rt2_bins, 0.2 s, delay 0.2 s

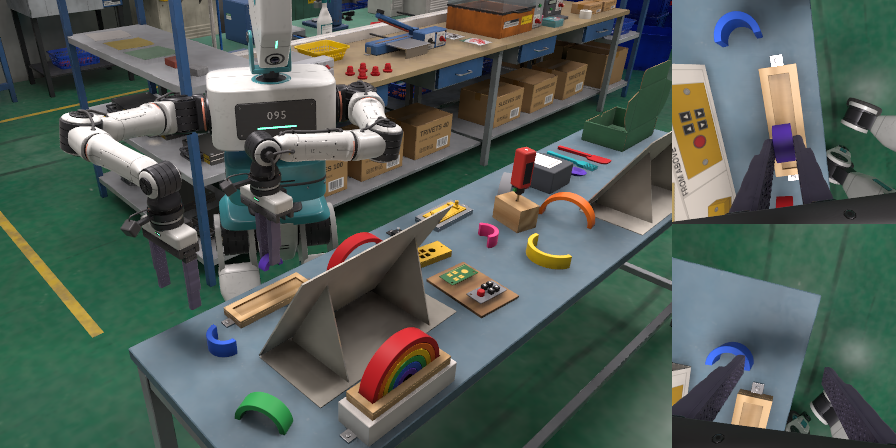R 529 -266 115, 0 0 -100, -82 -57 0, 100. L 456 -66 130, 0 0 -100, -87 -50 0, 24. Base. Camera 1589 -158 865, -85 18 -50, 21 98 0

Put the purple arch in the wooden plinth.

0 128 128 128 128 128 128 56 128 126 103 128 128 126 219 128 128 128
